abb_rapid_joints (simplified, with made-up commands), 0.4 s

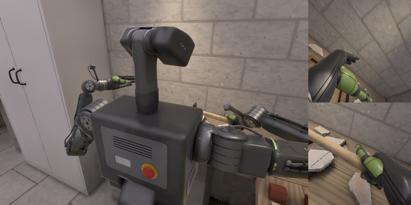R joints 76 77 -80 133 53 -48 72, 437 -201 118, 13 37 -92, 99 5 16, 0, tips 65 97 77, 22 34 65, 6 35 57, -11 33 52, -28 42 69. L joints 6 40 43 127 92 -68 73, 403 315 323, 35 -94 0, -93 -35 6, 96, tips 15 12 123, 21 -106 124, 4 -106 125, -13 -107 122, -28 -104 102. Torso joints 344. Base. Camera -377 -230 603, 81 42 -41, 45 -89 -2
T_ROB_R: MoveAbsJ [75.8,76.5,-80.2,132.9,52.7,-48.5,71.6], v10, fine, tool0;
T_ROB_R: g_MoveTo 0.0;
T_ROB_R: Set_thumb [64.6,97.0,77.3];
T_ROB_R: Set_index [21.5,33.8,65.2];
T_ROB_R: Set_middle [5.7,34.6,56.5];
T_ROB_R: Set_ring [-11.3,33.0,51.9];
T_ROB_R: Set_little [-28.1,41.7,68.7];
T_ROB_L: MoveAbsJ [5.8,39.7,42.7,126.5,91.9,-68.0,73.4], v10, fine, tool0;
T_ROB_L: g_MoveTo 96.0;
T_ROB_L: Set_thumb [15.0,12.0,123.1];
T_ROB_L: Set_index [21.1,-105.6,124.2];
T_ROB_L: Set_middle [4.0,-106.2,125.3];
T_ROB_L: Set_ring [-12.6,-106.9,121.5];
T_ROB_L: Set_little [-28.1,-104.4,102.2];
Set_torso [344.3];
Set_base [0.0,0.0,0.0];

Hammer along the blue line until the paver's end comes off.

T_ROB_R: MoveAbsJ [76.2,76.7,-79.8,133.1,53.4,-48.4,71.4], v20, fine, tool0;
T_ROB_R: Set_thumb [64.9,95.8,79.3];
T_ROB_R: Set_index [21.8,34.6,61.5];
T_ROB_R: Set_middle [5.6,37.1,55.8];
T_ROB_R: Set_ring [-11.5,33.8,48.6];
T_ROB_R: Set_little [-28.3,42.2,67.2];
T_ROB_L: MoveAbsJ [5.8,39.7,42.8,126.5,91.9,-68.1,73.3], v10, fine, tool0;
Set_base [-0.1,0.1,0.0];
